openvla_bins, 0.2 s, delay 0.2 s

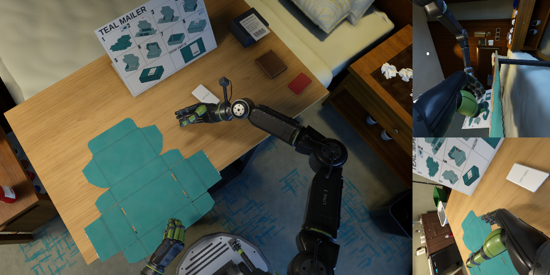R -88 -65 1040, -92 40 -6, -22 -35 91, 96, tips 15 -11 123, 21 104 125, 4 104 125, -13 105 122, -28 103 103. L -114 306 1037, -7 -69 72, -84 44 33, 18, tips 15 -31 124, 21 -63 125, 4 -65 126, -12 -65 122, -28 -67 109. Base. Camera 1125, 1 -30 -95

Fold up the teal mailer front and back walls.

123 127 133 104 142 131 255 128 128 128 128 128 128 128 128 128 128 128 128 128 128 128 128 128 128 128 128 128 53 128 128 128 128 128 128 128 128 128 128 128 128 128 128 128 128 128 128
